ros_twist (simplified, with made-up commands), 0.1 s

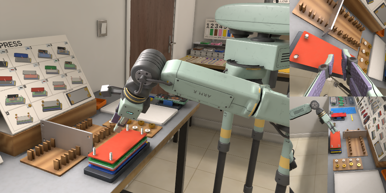R 673 -82 979, -2 -61 -79, -54 -66 52, 18. Base. Camera 1034 572 1306, -54 -78 -31, -83 56 3

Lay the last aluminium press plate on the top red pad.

twist: {linear: {x: 0.095, y: -0.104, z: 0.004}, angular: {x: 0.78, y: -0.20, z: -0.62}}
gripper: {position: 0.018}
cmd_vel: {linear: {x: 0.000, y: 0.000}, angular: {z: 0.00}}
